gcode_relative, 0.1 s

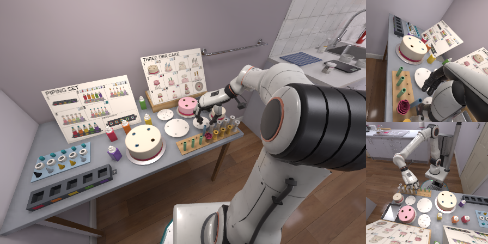R 536 3 933, 1 1 -100, 31 95 1, 33, tips 22 40 177, 33 94 178, 9 94 177, -14 57 94, -31 56 84. Base. Camera 22 152 1460, 70 -3 -72, -5 -100 0

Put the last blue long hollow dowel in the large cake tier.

G91 G1 X-0.2 Y-0.3 Z-0.1
